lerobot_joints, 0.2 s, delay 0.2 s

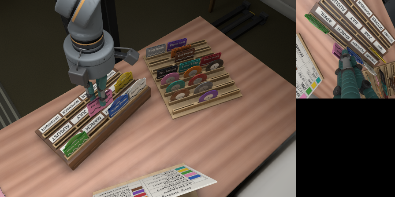R joints 8 29 44 88 -18 54 35, 553 -292 192, 0 -6 -100, -99 -11 1, 14. Torso joints 858. Base. Camera 922 -416 764, -43 33 -84, 61 79 0
{"j1.pos": 7.6, "j2.pos": 29.3, "j3.pos": 44.3, "j4.pos": 87.6, "j5.pos": -18.0, "j6.pos": 54.1, "j7.pos": 34.7, "grip.pos": 11, "t1.pos": 857.7, "forward.pos": 0.0, "left.pos": 0.0, "turn_left.pos": 0.0}

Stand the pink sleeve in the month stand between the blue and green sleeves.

{"j1.pos": 9.6, "j2.pos": 28.9, "j3.pos": 53.8, "j4.pos": 83.8, "j5.pos": -16.2, "j6.pos": 46.0, "j7.pos": 32.4, "grip.pos": 8, "t1.pos": 857.8, "forward.pos": 0.0, "left.pos": 0.0, "turn_left.pos": 0.0}
